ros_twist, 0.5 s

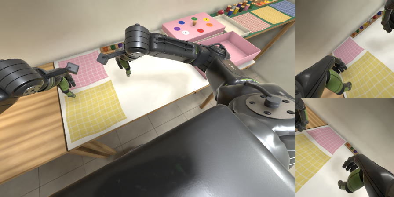R 460 -112 170, 1 1 -100, 99 10 1, 40, tips 15 20 124, 21 75 125, 4 74 125, -13 74 122, -27 77 109. L 460 118 170, 0 0 -100, -99 10 0, 40, tips 15 -19 124, 21 -74 125, 4 -74 125, -13 -74 122, -28 -76 109. Base. Head -27 60. Camera 82 -29 569, 44 -23 -87, -46 -89 0

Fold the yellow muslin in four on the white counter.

right_twist: {linear: {x: 0.000, y: 0.000, z: 0.000}, angular: {x: 0.00, y: 0.00, z: 0.00}}
right_gripper: {position: 0.040}
right_thumb: {thumb_x: 0.000, thumb_y: 0.000, thumb_z: 0.000}
right_index: {index_x: 0.000, index_y: 0.000, index_z: 0.000}
right_middle: {middle_x: 0.000, middle_y: 0.000, middle_z: 0.000}
right_ring: {ring_x: 0.000, ring_y: 0.000, ring_z: 0.000}
right_little: {little_x: 0.000, little_y: 0.000, little_z: 0.000}
left_twist: {linear: {x: 0.000, y: 0.000, z: 0.000}, angular: {x: 0.00, y: 0.00, z: 0.00}}
left_gripper: {position: 0.040}
left_thumb: {thumb_x: 0.000, thumb_y: 0.000, thumb_z: 0.000}
left_index: {index_x: 0.000, index_y: 0.000, index_z: 0.000}
left_middle: {middle_x: 0.000, middle_y: 0.000, middle_z: 0.000}
left_ring: {ring_x: 0.000, ring_y: 0.000, ring_z: 0.000}
left_little: {little_x: 0.000, little_y: 0.000, little_z: 0.000}
cmd_vel: {linear: {x: 0.014, y: 0.133}, angular: {z: 0.000}}
head: {pan: 0.00, tilt: 0.00}
